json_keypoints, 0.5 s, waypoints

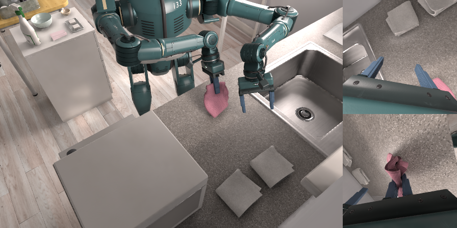R 388 159 80, 43 12 -89, -89 -9 -44, 12. L 542 260 123, 39 15 -91, -27 -92 -27, 85. Base. Camera 1049 -164 848, -60 12 -79, 22 98 -2
{"right": {"points": [336.2, 144.2, 187.4, 402.4, 160.5, 87.4, 373.9, 157.7, 73.2]}, "left": {"points": [495.1, 241.6, 231.6, 527.4, 211.4, 108.3, 556.2, 308.4, 136.9]}, "base": [0.0, 0.0, 0.000]}

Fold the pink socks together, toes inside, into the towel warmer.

{"right": {"points": [358.6, 125.9, 264.9, 440.2, 153.4, 180.1, 419.1, 147.2, 162.5]}, "left": {"points": [495.0, 241.7, 231.5, 527.4, 211.4, 108.2, 556.2, 308.4, 136.8]}}
